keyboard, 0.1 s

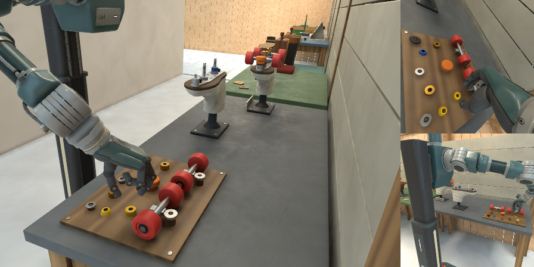R -135 375 546, 1 100 0, 92 -1 39, 32, tips 15 23 125, 24 70 125, 6 70 125, -10 40 66, -21 39 60. Base. Camera 1199, 2 40 92, 100 -5 0

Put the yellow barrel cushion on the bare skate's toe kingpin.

> f7 x1
